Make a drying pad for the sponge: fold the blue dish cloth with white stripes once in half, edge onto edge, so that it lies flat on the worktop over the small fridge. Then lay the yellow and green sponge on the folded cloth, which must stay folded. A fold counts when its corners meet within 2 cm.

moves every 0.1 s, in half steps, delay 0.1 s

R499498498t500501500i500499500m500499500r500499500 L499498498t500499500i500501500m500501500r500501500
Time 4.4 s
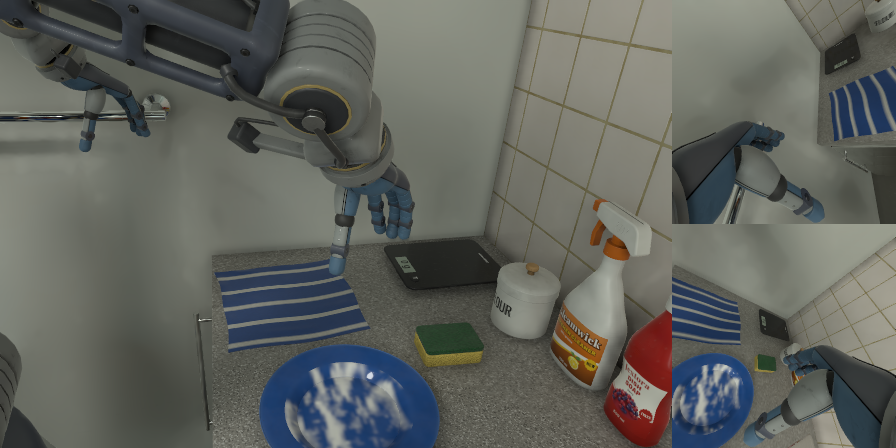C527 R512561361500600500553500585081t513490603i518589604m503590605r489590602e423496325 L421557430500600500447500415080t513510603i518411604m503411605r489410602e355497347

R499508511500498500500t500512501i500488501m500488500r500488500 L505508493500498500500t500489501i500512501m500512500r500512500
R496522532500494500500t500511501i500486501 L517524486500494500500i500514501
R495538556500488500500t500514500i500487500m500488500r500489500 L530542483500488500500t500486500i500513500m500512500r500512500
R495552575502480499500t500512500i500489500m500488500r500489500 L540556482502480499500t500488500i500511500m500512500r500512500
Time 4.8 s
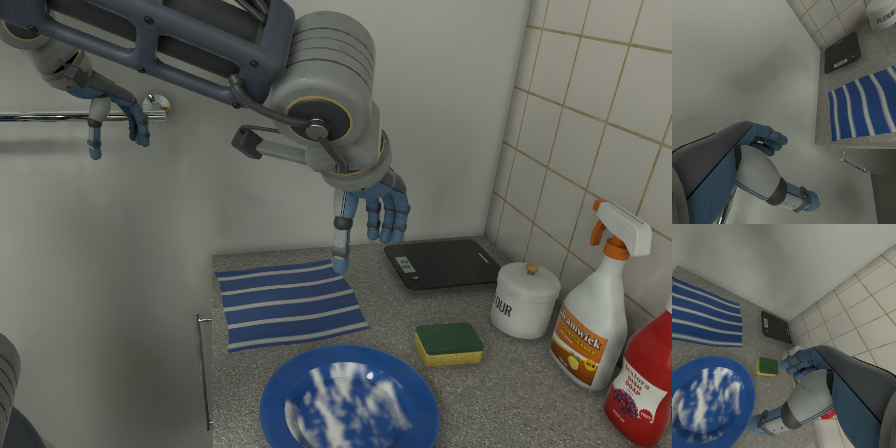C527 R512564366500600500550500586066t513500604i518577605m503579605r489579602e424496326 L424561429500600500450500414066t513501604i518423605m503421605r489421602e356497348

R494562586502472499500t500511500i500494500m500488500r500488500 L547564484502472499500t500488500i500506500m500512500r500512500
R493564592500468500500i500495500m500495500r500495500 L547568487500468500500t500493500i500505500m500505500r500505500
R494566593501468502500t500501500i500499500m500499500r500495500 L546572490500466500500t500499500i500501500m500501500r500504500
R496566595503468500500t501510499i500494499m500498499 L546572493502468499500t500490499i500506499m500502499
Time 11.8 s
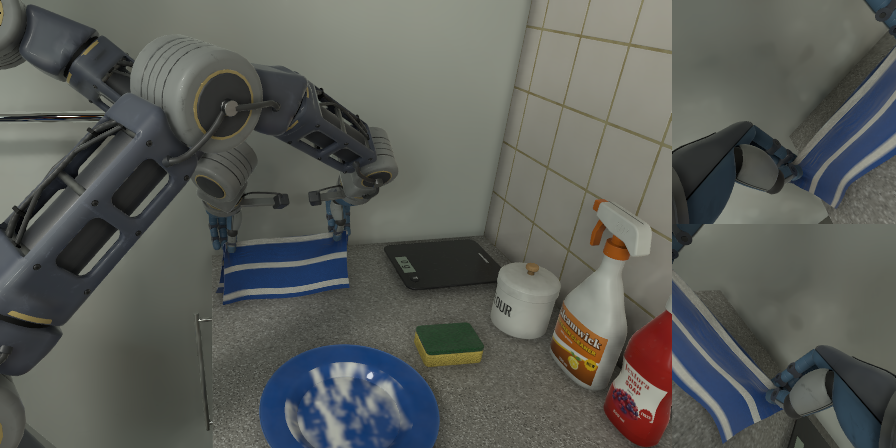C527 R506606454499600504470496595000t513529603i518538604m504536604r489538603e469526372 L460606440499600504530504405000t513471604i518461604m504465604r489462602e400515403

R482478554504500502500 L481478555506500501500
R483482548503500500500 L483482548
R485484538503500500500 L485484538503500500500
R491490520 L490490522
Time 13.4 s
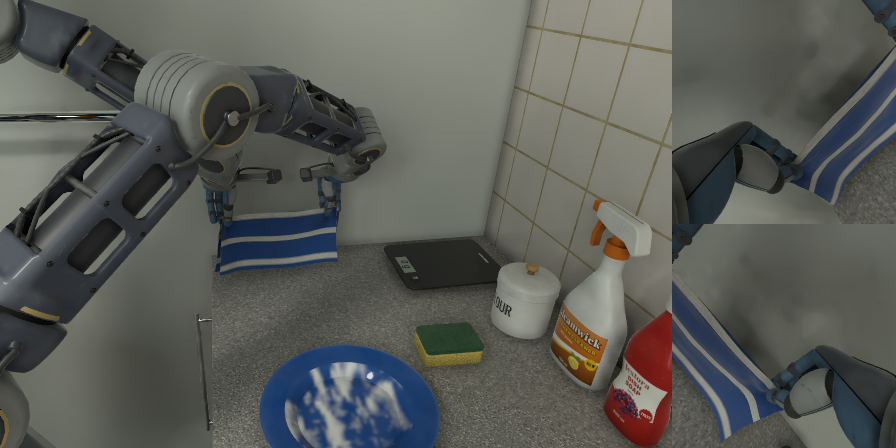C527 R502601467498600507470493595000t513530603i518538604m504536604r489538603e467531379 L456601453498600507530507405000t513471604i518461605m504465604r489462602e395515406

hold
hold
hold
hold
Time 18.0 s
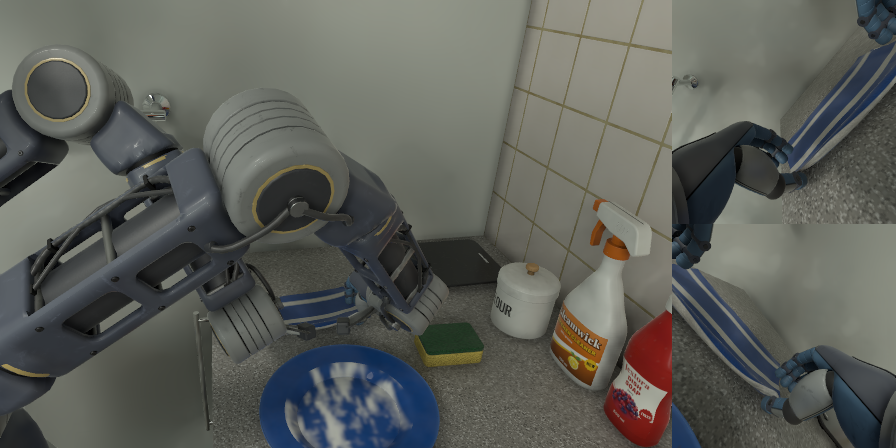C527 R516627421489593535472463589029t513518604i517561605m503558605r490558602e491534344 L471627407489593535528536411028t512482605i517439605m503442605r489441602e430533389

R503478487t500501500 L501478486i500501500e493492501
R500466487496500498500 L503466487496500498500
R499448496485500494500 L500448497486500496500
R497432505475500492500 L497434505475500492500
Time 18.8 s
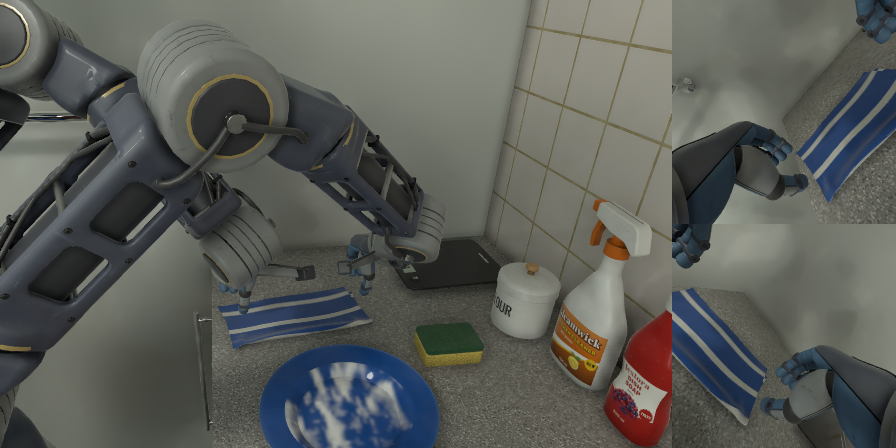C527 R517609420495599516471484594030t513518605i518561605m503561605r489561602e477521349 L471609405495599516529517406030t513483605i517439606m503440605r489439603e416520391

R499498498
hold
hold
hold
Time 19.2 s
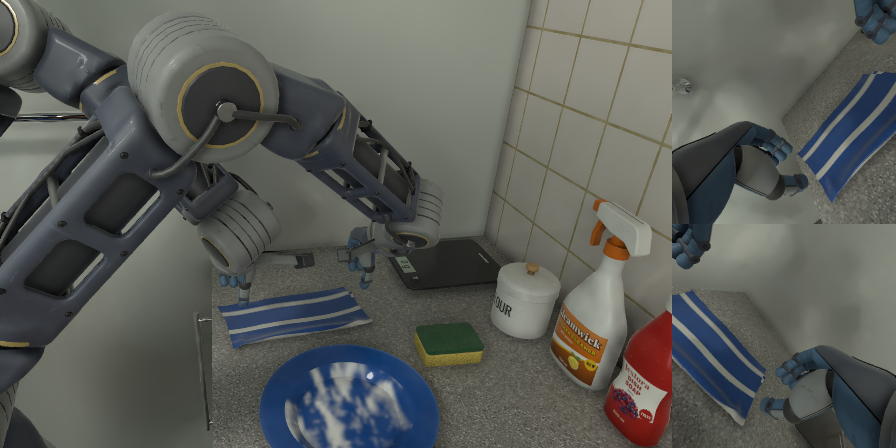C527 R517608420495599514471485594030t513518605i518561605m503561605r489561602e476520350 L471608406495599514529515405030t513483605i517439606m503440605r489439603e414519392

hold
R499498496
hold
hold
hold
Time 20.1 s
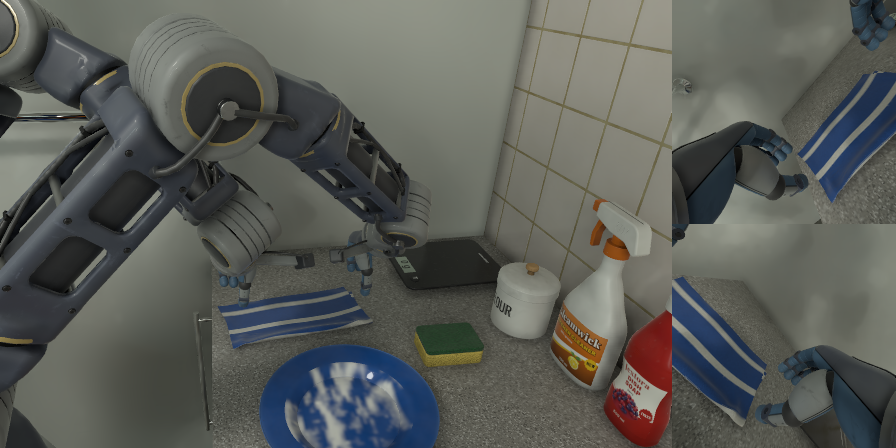C527 R517613424501600510477491597056t513506605i518574606m503574605r489574602e475521352 L471608406495599514529515405030t513483605i517439606m503440605r489439603e414519392

R497540537490520485500r500503500
R498538533490518488500
R499534521494512492500t500499500e496516532
R501530510e505516519
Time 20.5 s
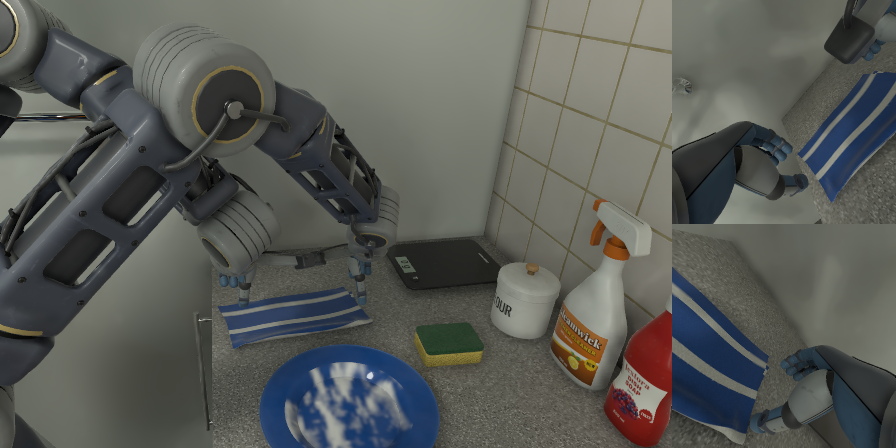C527 R518622431511599501491500600066t513500605i518579605m503579605r489579602e474523360 L471608406495599514529515405030t513483605i517439606m503440605r489439603e414519392

R497528503
R497524500 L499498498
R499514498
hold
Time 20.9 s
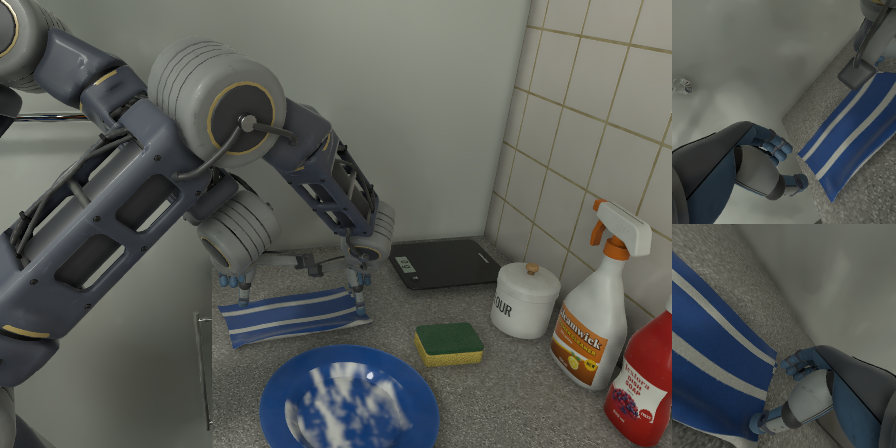C527 R518628432512599501491500600067t513500605i518579605m503579605r489579602e476526363 L471608406495599514529515405030t513483605i517439606m503440605r489439603e414519392

hold
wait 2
R499502498
R499508498
R497512500497500500500
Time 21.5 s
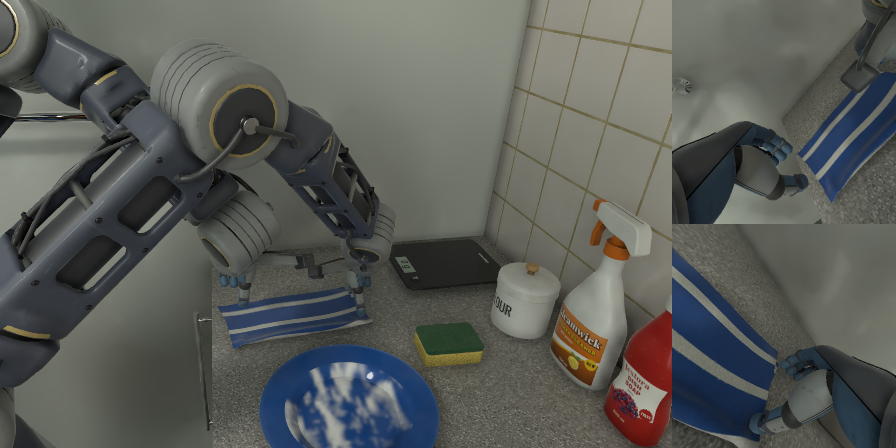C527 R518628432512599501491500600067t513500605i518579605m503579605r489579602e476527363 L471608406495599514529515405030t513483605i517439606m503440605r489439603e414519392

R497510500
R497506500
hold
hold
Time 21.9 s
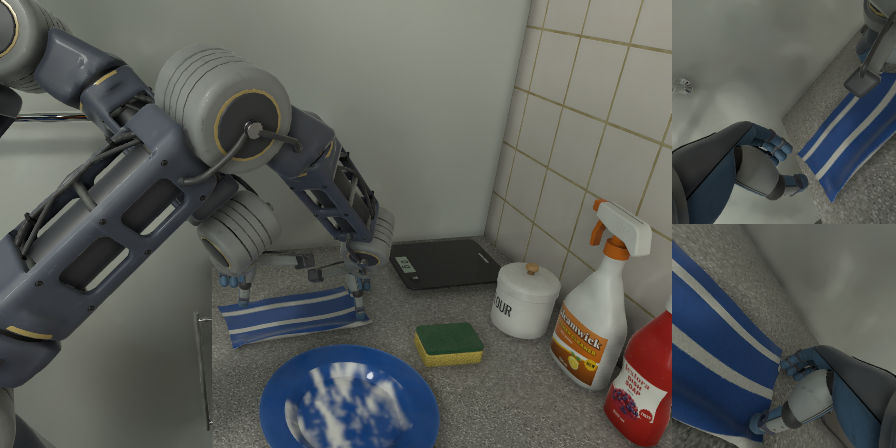C527 R518630433512599500491501600067t512499605i518578605m503579605r489579602e477528363 L471608406495599514529515405030t513483605i517439606m503440605r489439603e414519392

R501504494500498500500t500490499i500510499m500509500r500508500
R501504492500496500500t500489498i500512498
R501504492500496500500t500489497i500511498r500507500
R501502494500494500500i500506498
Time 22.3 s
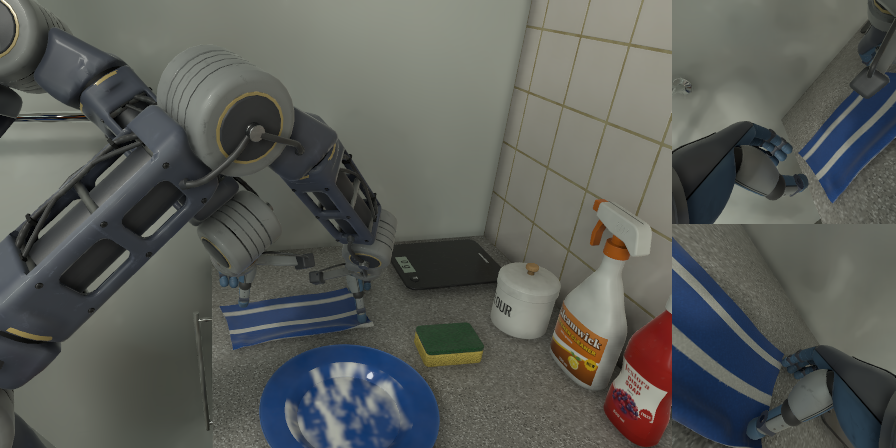C527 R518630432512599501490500599081t512493604i518586605m503585605r489585603e478528363 L471608406495599514529515405030t513483605i517439606m503440605r489439603e414519392

R502502493500494500500t501496498i500501499m500502500
R501502492500494500500i500498501
Rt501500500i500497502
Rt500502500
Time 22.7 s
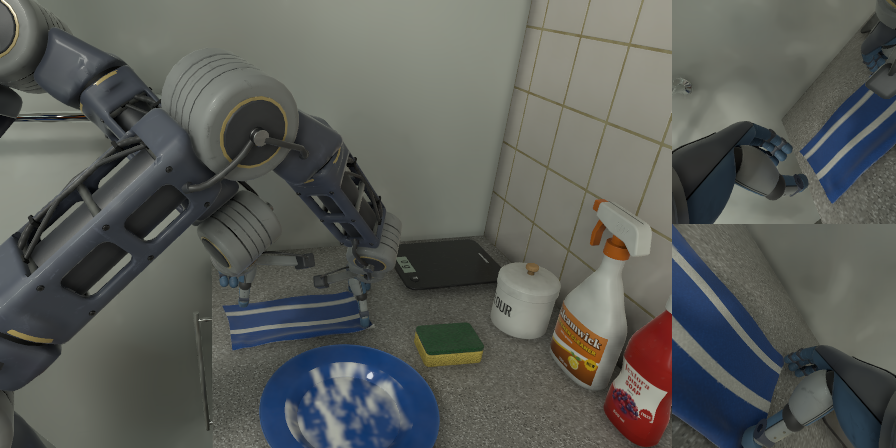C527 R519631431512599502486500599081t513487602i518590603m503589605r489588603e479529362 L471608406495599514529515405030t513483605i517439606m503440605r489439603e414519392

Rt500504501i500497501
Rt500505502m501498501
Rt500506502
Rt500506502i500498501m500499500
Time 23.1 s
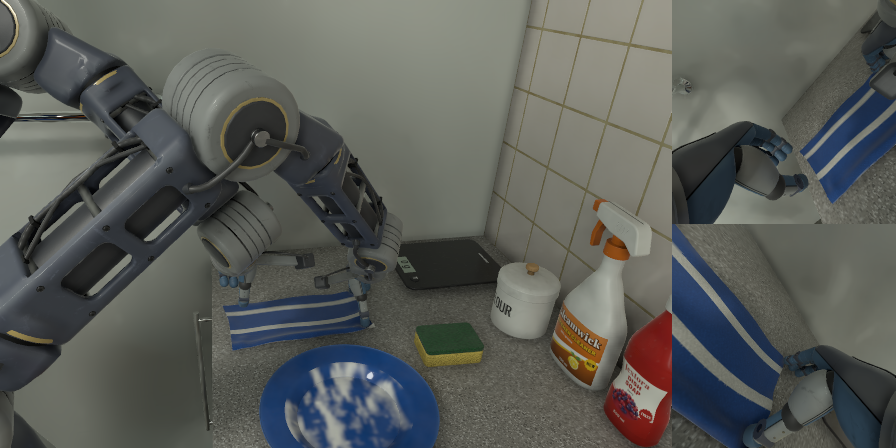C527 R519631431512599502485500599081t513489602i517588605m503589605r489588603e479529362 L471608406495599514529515405030t513483605i517439606m503440605r489439603e414519392

Rt500506502
Rt500506501
Ri501499500
R499492498
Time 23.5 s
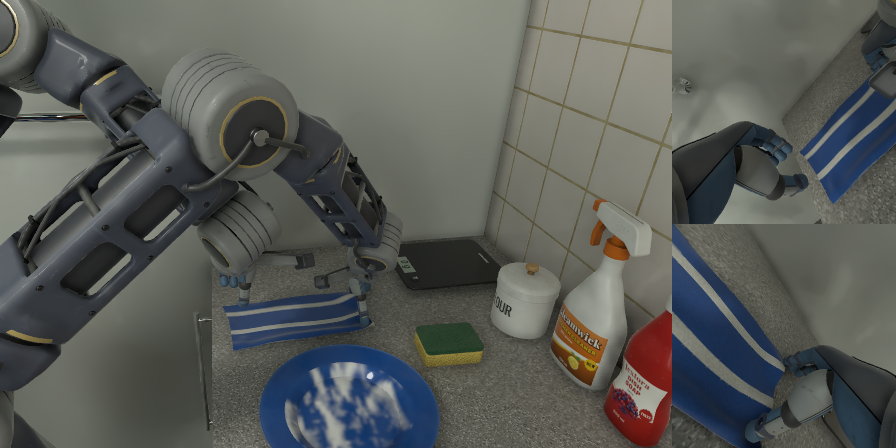C527 R519630431512599502485500599081t513493604i517588605m503588605r489588603e479528362 L471608406495599514529515405030t513483605i517439606m503440605r489439603e414519392

R499480498t500503500
R500470497t500499500
R503464495t500495500i500501500
R508454491t500494500
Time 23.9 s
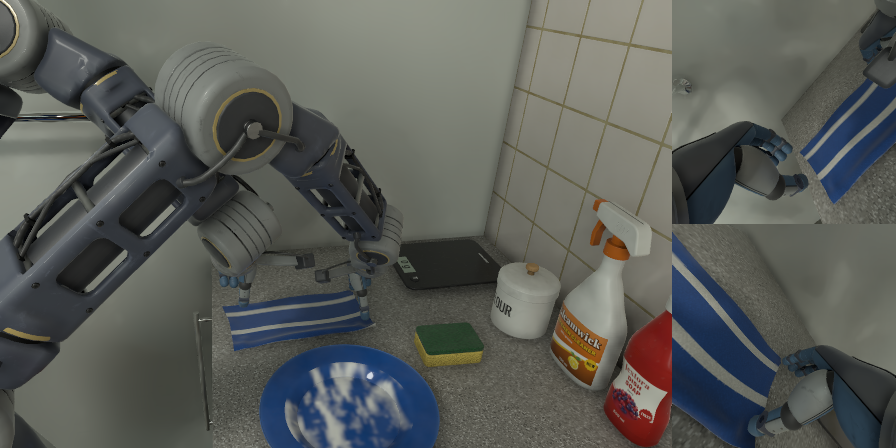C527 R519627430511599502485500599078t513497604i518586605m503588605r489588603e477527361 L471608406495599514529515405030t513483605i517439606m503440605r489439603e414519392

R511442488
R511440488
R511450488
R506468492
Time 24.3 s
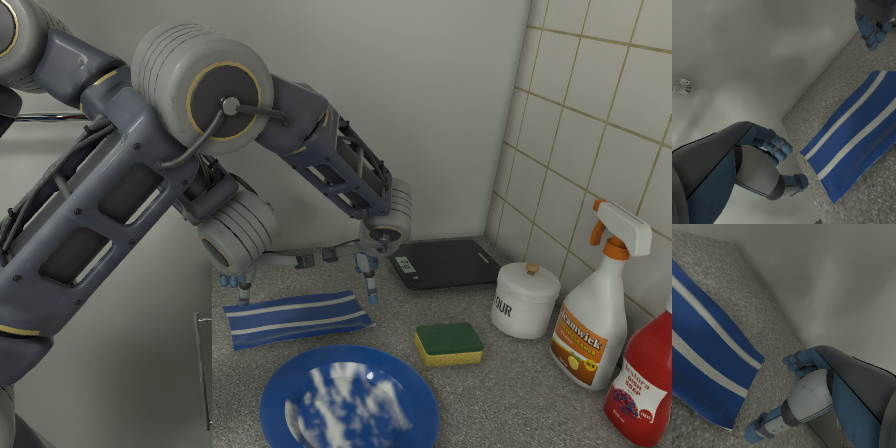C527 R521617429512599502485500599081t513492604i518587605m503588605r489588603e473522360 L471608406495599514529515405030t513483605i517439606m503440605r489439603e414519392

hold
hold
hold
R514498486t500498499i500502499m500502500r500502500 L477488498499504498500
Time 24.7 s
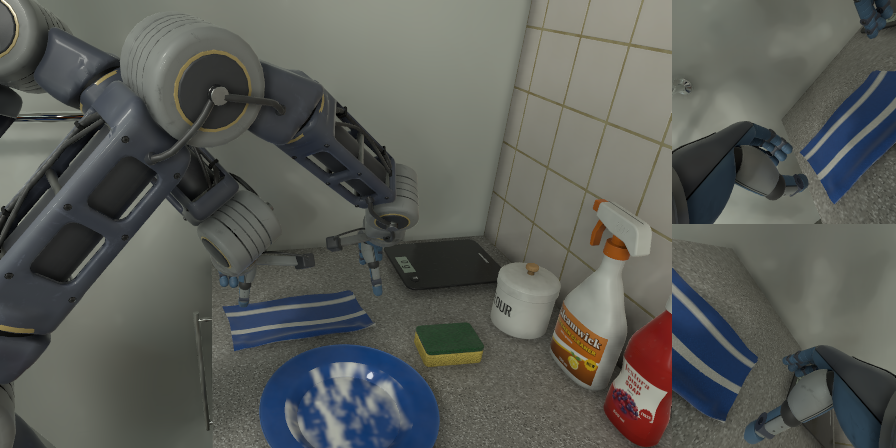C527 R523612427512599502485500599081t513491604i518587605m503588605r489588603e472520359 L471608406495599514529515405030t513483605i517439606m503440605r489439603e414519392

R531498472 L453474500496510498500
R548496457500500497500 L430460501492518499500e414442491
R560496447 L416450502490524498500
R569496440500498497500 L404444504490526498500
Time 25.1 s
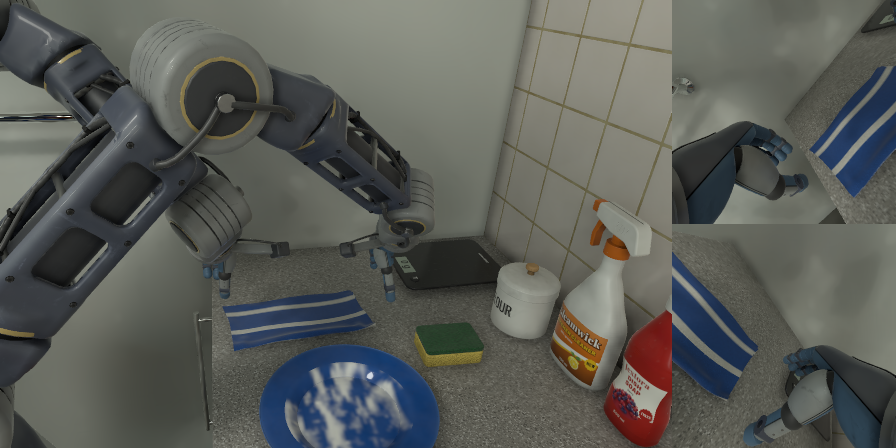C527 R529612422512599502485500599081t513490603i518589604m503589605r489590602e474521356 L462603406497599511522511403030t513483605i517439606m503440605r489439603e404511390

R571498438e534524482 L400444502490526501500
R571498441502500499500e531526484 L405448501490526501500
R563498447502500499500 L415452501492524499500
R548498457500500497500 L433462501494518499500
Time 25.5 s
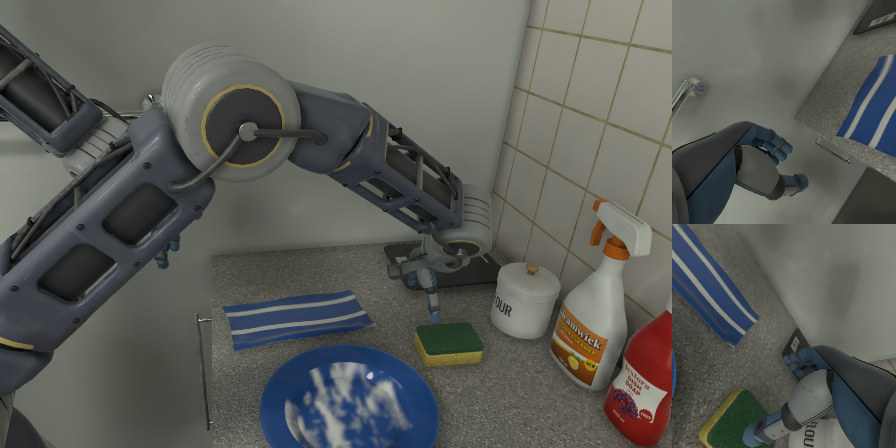C527 R545612409513599502484500599081t513489603i518589604m503590605r489590602e481526352 L442592407499600504502504400030t513483605i517439606m503440605r489439603e375497371

R531496472 L453472500496512501500
R516498484 L476484499497508500500
hold
hold
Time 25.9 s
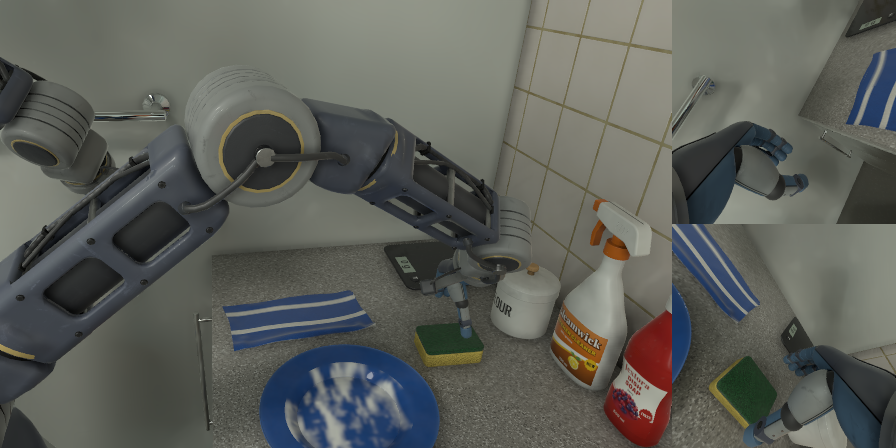C527 R552612403514599502484500599081t513489603i518589604m503590605r489590602e485529349 L431586407500600500492500400030t513483605i517439606m503440605r489439603e364496351

hold
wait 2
R497496500
hold
hold
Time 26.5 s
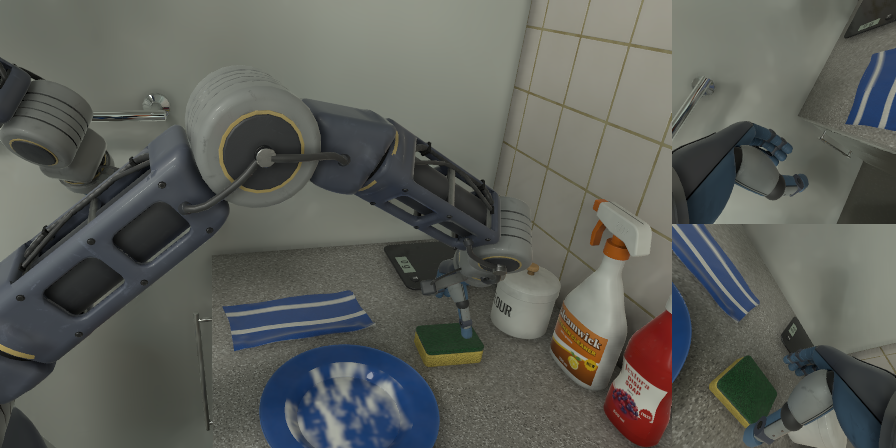C527 R553612403515599502484500599081t513489603i518589604m503590605r489590602e485529349 L431586407500600500491500400030t513483605i517439606m503440605r489439603e364496351

R497498500
hold
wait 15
R496522501
R491546502
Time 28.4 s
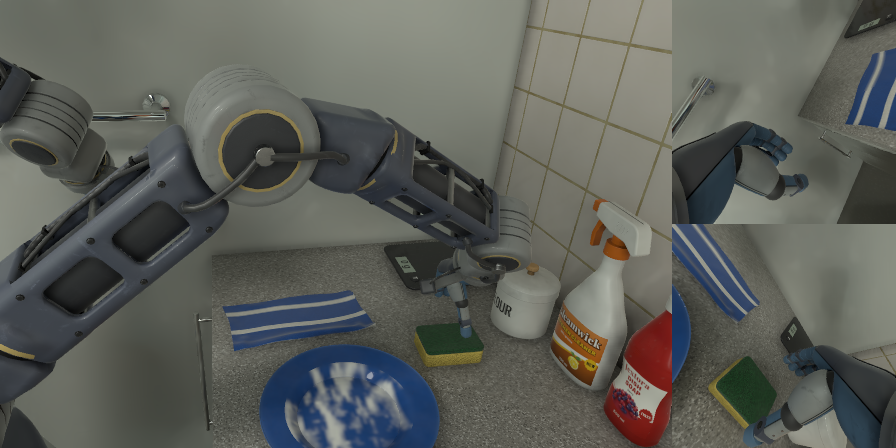C527 R552612403515599502484500599081t513489603i518589604m503590605r489590602e485529350 L431586407500600500491500400030t513483605i517439606m503440605r489439603e364496351

R492554499
R496548498
R497544500
R497538500
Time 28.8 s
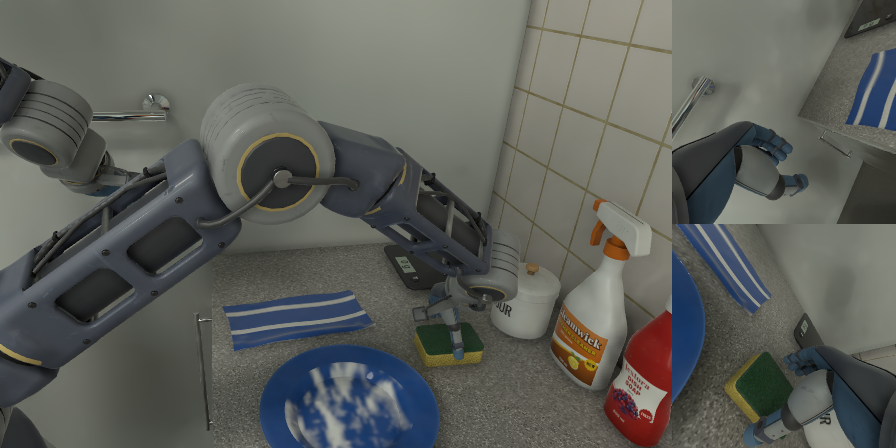C527 R551624403514599502484500599081t513489603i518589604m503590605r489590602e488533350 L431586407500600500491500400030t513483605i517439606m503440605r489439603e364496351

R499520498
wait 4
R497498500
hold
hold
hold
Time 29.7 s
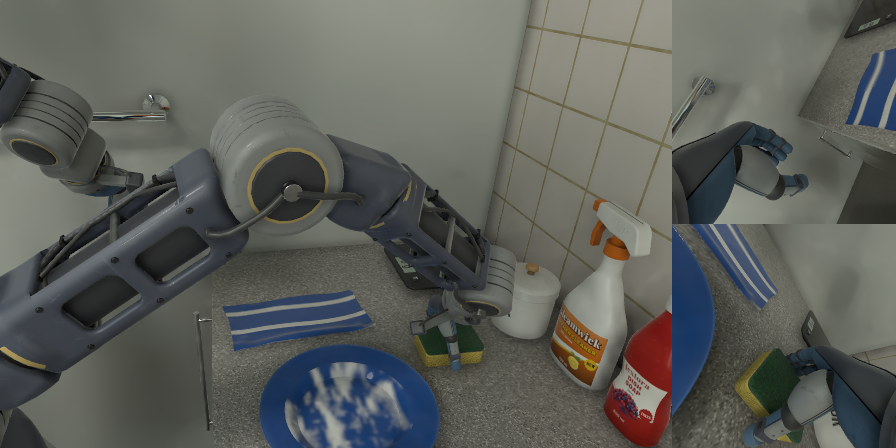C527 R551628403514599502484500599081t513489603i518589604m503590605r489590602e490536350 L431586407500600500491500400030t513483605i517439606m503440605r489439603e364496351

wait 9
Rt500512502i499491502m500493500r500493500
Rt500518502i499483502m500488500r500488500
Ri500485501m500488500
Rt500505500i500490500m500488500r500489500
Rt500504500i500497500m500495500r500496500
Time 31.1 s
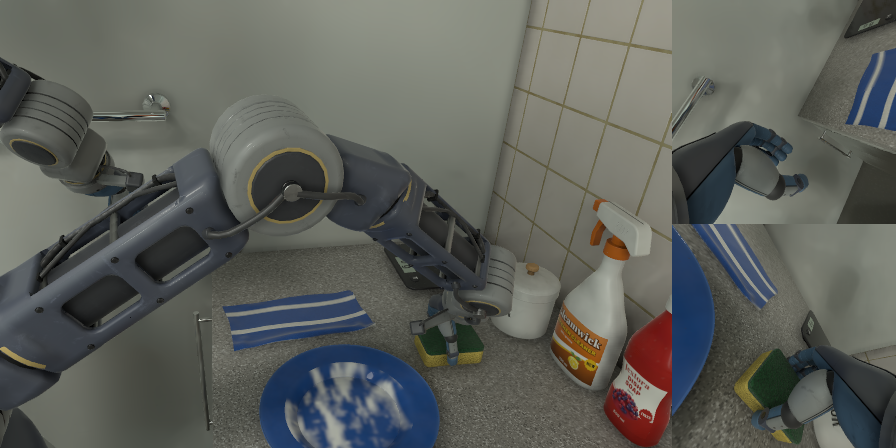C527 R551628403514599502484500599060t513504605i518575606m503578605r489579602e490536350 L431586407500600500491500400030t513483605i517439606m503440605r489439603e364496351

Rt500504500i500496500m500495500r500496500
Ri500499500m500499500r500494500
Rt500510500i500496500m500498500
Rt500515500i500493500m500497500
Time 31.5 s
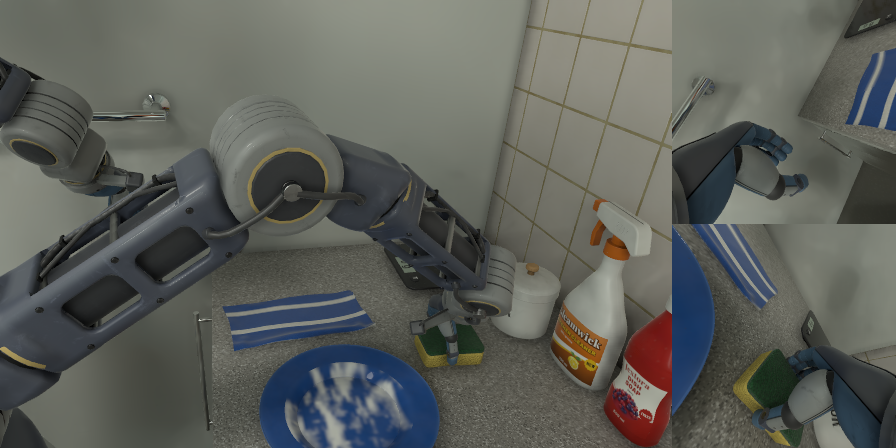C527 R551628403514599502484500599057t513504605i518573606m503574605r489573603e490536350 L431586407500600500491500400030t513483605i517439606m503440605r489439603e364496351

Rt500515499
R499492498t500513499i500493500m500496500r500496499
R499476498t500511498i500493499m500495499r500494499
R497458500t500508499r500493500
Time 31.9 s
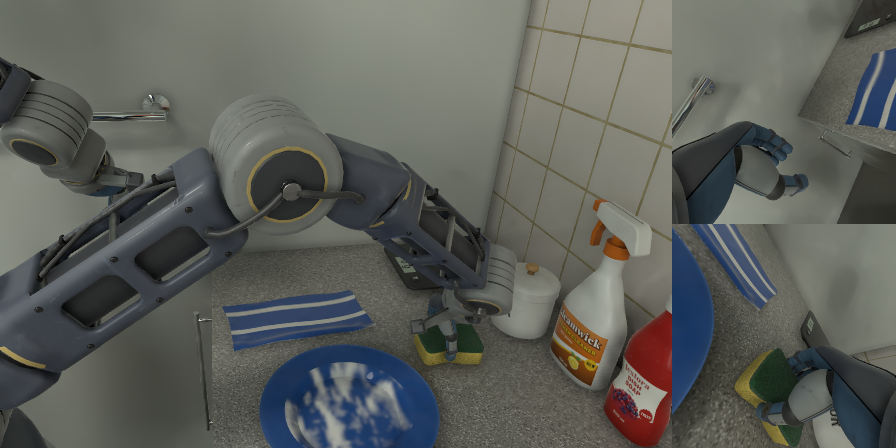C527 R551627403514599502484500599047t514512605i518570606m503571606r489570602e490536350 L431586407500600500491500400030t513483605i517439606m503440605r489439603e364496351

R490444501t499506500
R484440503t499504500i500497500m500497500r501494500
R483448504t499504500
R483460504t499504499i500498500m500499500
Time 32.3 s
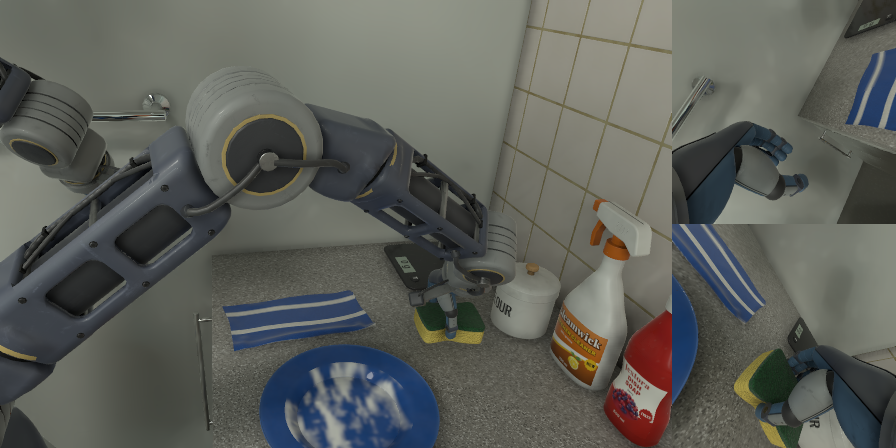C527 R549616404515599502484500599046t514510605i518568605m503569605r489566603e486530349 L431586407500600500491500400030t513483605i517439606m503440605r489439603e364496351

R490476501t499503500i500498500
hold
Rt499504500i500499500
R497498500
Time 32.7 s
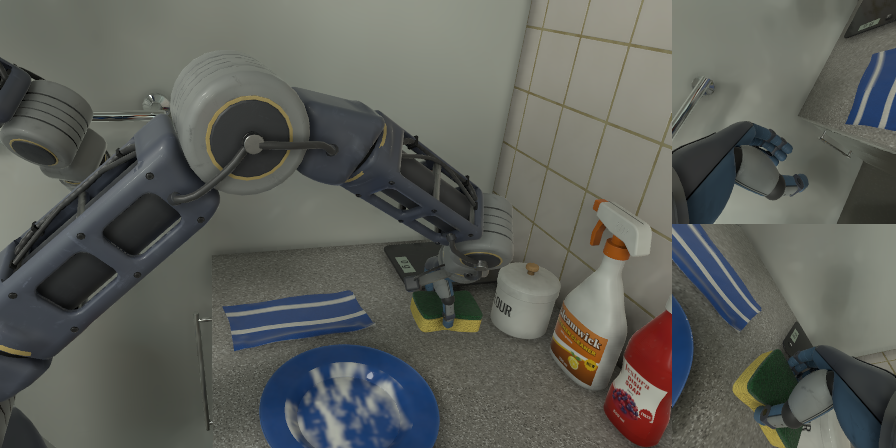C527 R548612404515599502484500599049t513507605i518568605m503569605r490565603e483526349 L431586407500600500491500400030t513483605i517439606m503440605r489439603e364496351

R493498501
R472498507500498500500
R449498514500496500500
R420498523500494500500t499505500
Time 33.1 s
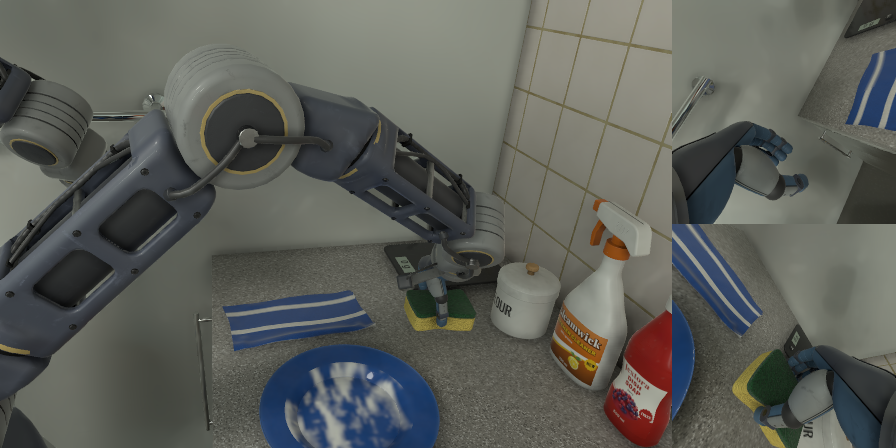C527 R544612406514599502483500599050t513507605i518569605m503569605r490565603e482525349 L431586407500600500491500400030t513483605i517439606m503440605r489439603e364496351

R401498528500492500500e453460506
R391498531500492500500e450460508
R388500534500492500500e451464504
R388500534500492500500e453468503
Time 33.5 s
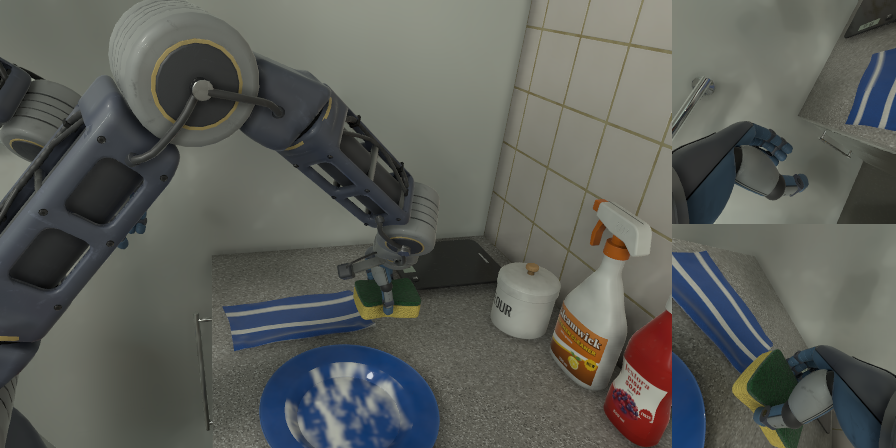C527 R523612412514599503478500598050t513507605i518569605m503569605r490565603e472517350 L431586407500600500491500400030t513483605i517439606m503440605r489439603e364496351

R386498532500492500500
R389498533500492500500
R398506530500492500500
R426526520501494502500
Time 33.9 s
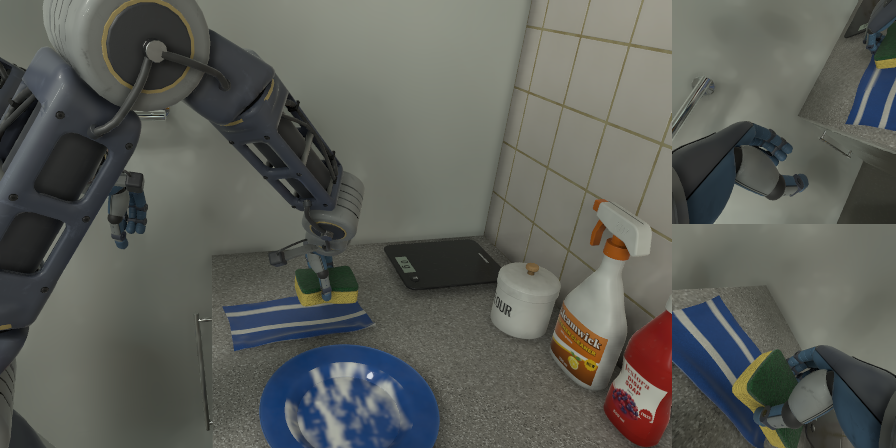C527 R498612420515599504472500596050t513507605i518569605m503569605r490565603e462511350 L431586407500600500491500400030t513483605i517439606m503440605r489439603e364496351

R456542510
R480550504
R493548501
R499536498
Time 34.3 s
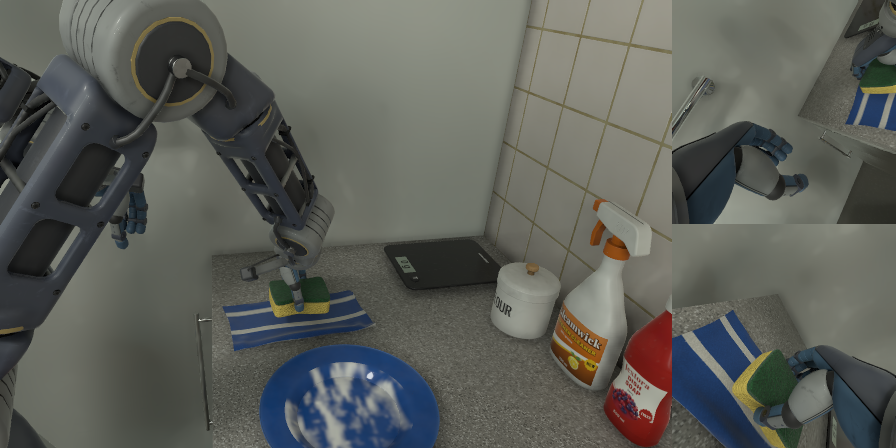C527 R490622422514599505470500596050t513507605i518569605m503569605r490565603e465513352 L431586407500600500491500400030t513483605i517439606m503440605r489439603e364496351

R499524498
R500512497
hold
R499498498
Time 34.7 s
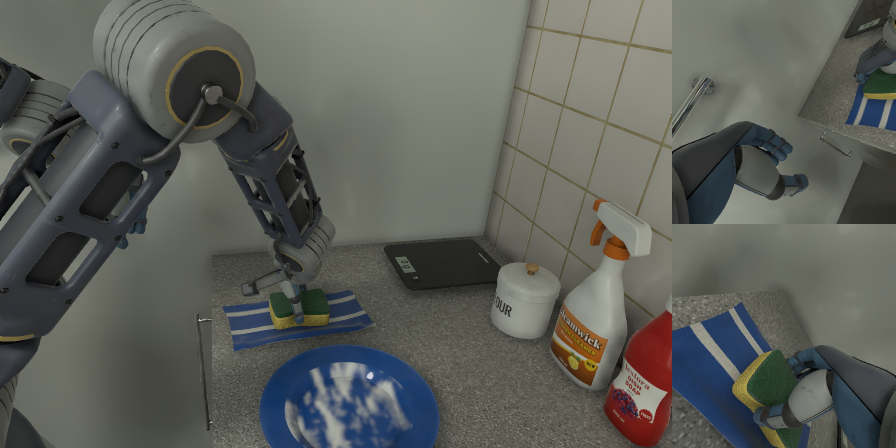C527 R490627422514599505470500596050t513507605i518569605m503569605r490565603e470517352 L431586407500600500491500400030t513483605i517439606m503440605r489439603e364496351

hold
Rt500505500i500499500r500498500
R499496498t499499501i500504501m500505501r500505501
Rt499489500i500514501m500515501r500514501
R499496498t499485498i500516499m500519500r500522499
R499494498t500486497i500513498m500515499r500520498
Rt500492498i500507498r500512498
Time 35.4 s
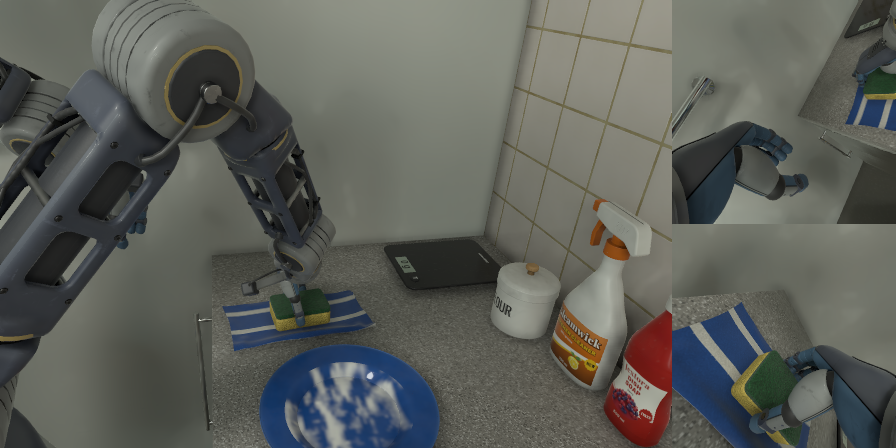C527 R490626422514599505470500596073t512497605i518583606m503582606r490579604e470516352 L431586407500600500491500400030t513483605i517439606m503440605r489439603e364496351

R500490500r500504499
R499472498
R497450497
R501430494
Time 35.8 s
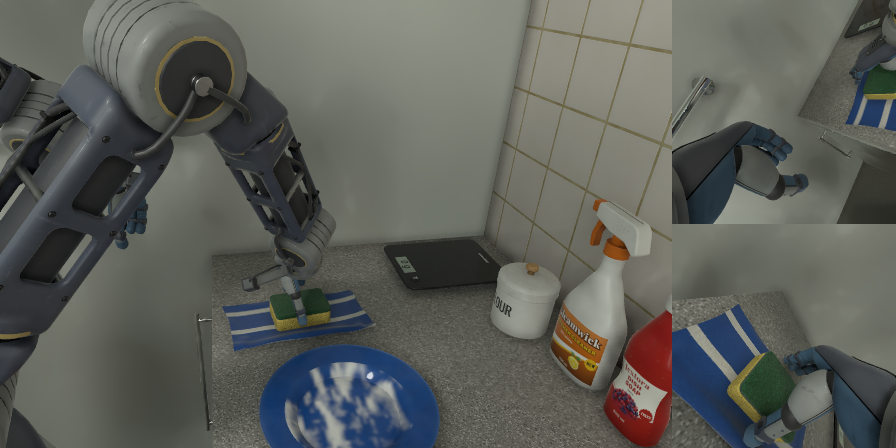C527 R490624422514599505470500596081t512489603i518589604m503589605r489591602e468514352 L431586407500600500491500400030t513483605i517439606m503440605r489439603e364496351

R504418483
R513418456
R522428430
R531438412
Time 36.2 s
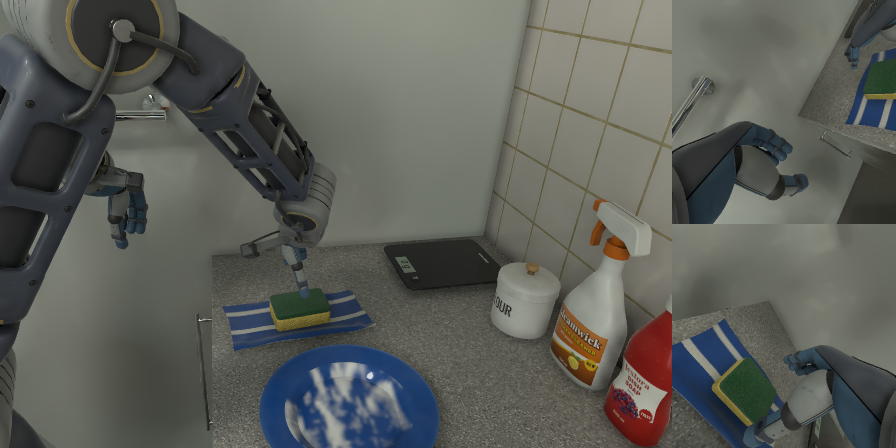C527 R492607418514599505470500596081t512489603i518589604m503590605r489591602e455506347 L431586407500600500491500400030t513483605i517439606m503440605r489439603e364496351

R533446408
R524458423
R515472449
R507486474
